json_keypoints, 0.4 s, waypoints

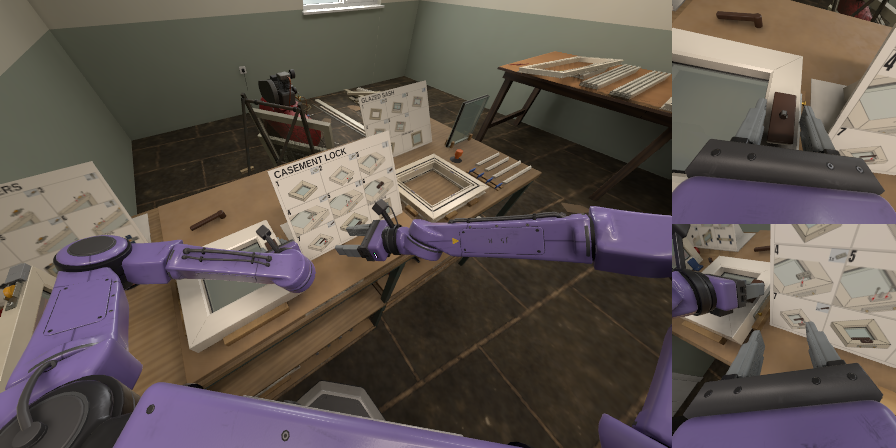R 486 32 1013, 27 81 -53, 95 -31 0, 59. L 473 243 952, 61 53 -58, 66 -75 0, 48. Base. Head 8 49. Camera 127 11 1496, 65 9 -76, 14 -99 0
{"right": {"points": [454.1, -64.7, 1075.9, 448.7, 44.5, 1012.6, 523.8, 19.7, 1012.8]}, "left": {"points": [399.4, 179.0, 1021.8, 495.5, 217.4, 952.1, 450.7, 268.7, 951.9]}, "base": [0.0, 0.0, 0.000], "head": [0.139, 0.859]}

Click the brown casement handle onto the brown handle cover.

{"right": {"points": [454.0, -64.7, 1076.0, 448.6, 44.5, 1012.7, 523.7, 19.7, 1012.9]}, "left": {"points": [400.5, 186.3, 1045.6, 497.3, 221.5, 975.2, 453.8, 274.0, 974.7]}, "head": [0.141, 0.859]}
